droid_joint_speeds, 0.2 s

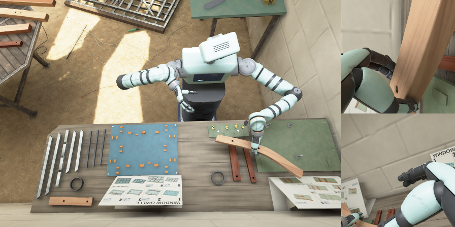R joints 75 90 -7 141 -114 72 -71, 376 -117 1271, 23 91 -35, 97 -25 -1, 81, tips 13 -10 103, 18 89 104, 3 90 105. L joints 76 72 -55 117 74 -97 57, 571 265 997, 26 51 -82, -91 42 -2, 39, tips 13 -13 104, 20 -64 105, 5 -64 105. Torso joints 200. Base. Camera 768 -197 2136, -36 -4 -93, 1 100 -5

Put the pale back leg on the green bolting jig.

[-0.02, 0.00, 0.01, 0.00, 0.00, -0.01, 0.00, 0.00, 0.000, 0.000, 0.000, 0.000, 0.000, 0.000, 0.000, 0.000, 0.000, -0.30, 0.58, 0.26, -0.31, 0.26, 0.49, -0.04, 0.70, 0.000, 0.000, 0.000, 0.000, 0.000, 0.000, 0.000, 0.000, 0.000, 0.000, 0.000, 0.000, 0.00]
